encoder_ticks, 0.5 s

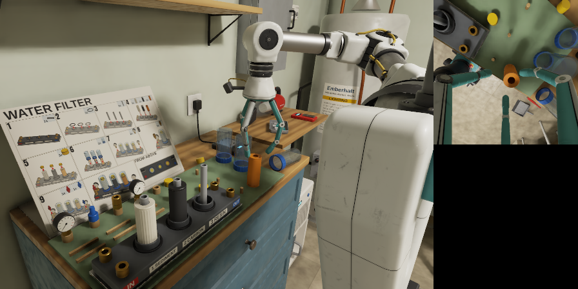R joints 119 63 -102 120 -75 93 -46, 396 -219 129, 0 1 -100, 21 -98 -1, 63, tips 0 -38 199, 33 19 199, -33 19 200. Torso joints 323. Base. Camera -37 363 433, 66 -65 -38, -70 -71 2
3402,2760,882,3409,1197,3108,1525,63,0,-38,199,33,19,199,-33,19,200,323,0,0,2048

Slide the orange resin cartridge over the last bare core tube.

3397,2779,881,3407,1187,3115,1506,63,0,-38,199,33,19,199,-33,19,200,323,0,0,2048
